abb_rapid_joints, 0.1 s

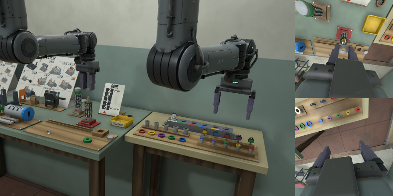R joints -4 -2 16 103 -2 -98 -14, 394 -345 993, 0 0 -100, 0 -100 0, 94. L joints -2 0 5 99 2 -97 -5, 418 285 984, 0 0 -100, 5 -100 0, 32. Torso joints 678. Base. Camera -416 -399 1244, 87 40 -27, 43 -90 5
T_ROB_R: MoveAbsJ [-4.1,-1.5,16.3,102.7,-2.3,-98.4,-14.1], vmax, fine, tool0;
T_ROB_R: g_MoveTo 94.0;
T_ROB_L: MoveAbsJ [-2.3,0.1,5.2,99.2,2.5,-96.7,-4.8], vmax, fine, tool0;
T_ROB_L: g_MoveTo 32.3;
Set_torso [677.8];
Set_base [0.0,0.0,0.0];

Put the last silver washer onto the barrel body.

T_ROB_L: MoveAbsJ [-2.4,0.0,5.2,98.6,2.4,-96.1,-4.8], vmax, fine, tool0;
T_ROB_L: g_MoveTo 0.0;
Set_base [0.0,0.1,0.0];
